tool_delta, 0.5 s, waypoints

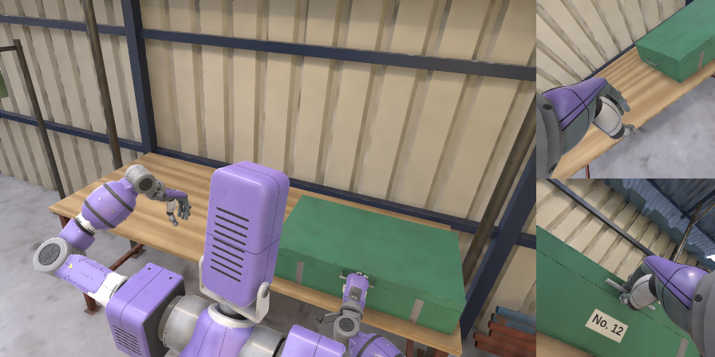R 320 825 813, 33 54 78, 21 -84 49, 0, tips 16 44 122, 22 52 126, 5 43 122, -12 46 121. L -268 685 931, 9 99 -5, -52 0 -85, 27, tips 15 -26 124, 21 -68 125, 4 -68 125, -13 -69 122. Base. Camera 947, 2 48 87, 100 -4 0

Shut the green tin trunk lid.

R501496500501499500507t499489501i500511500m499514502r499513501 L500500500500500500501t500501500i500500500m500500500r501501500 B500500500
